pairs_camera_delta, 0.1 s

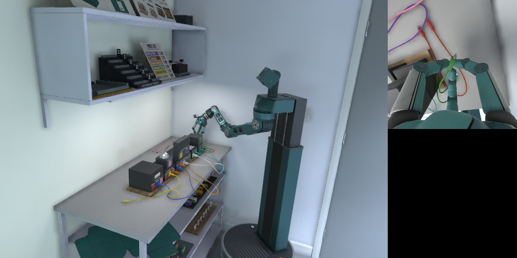R 27 41 2306, -33 89 33, 92 22 33, 12, tips 0 -16 152, 11 6 151, -13 7 151. Base. Camera 1671, 4 -95 -30

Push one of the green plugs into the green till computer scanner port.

position x=-9 y=+13 z=+10 rotation rx=-1.0 ry=+1.4 rz=-1.2 grip=-12 thumb thumb_x=-1 thumb_y=+10 thumb_z=-5 index index_x=-2 index_y=-6 index_z=-2 middle middle_x=+6 middle_y=-8 middle_z=-4 | base forward=+0 left=+0 turn_left=+0.0
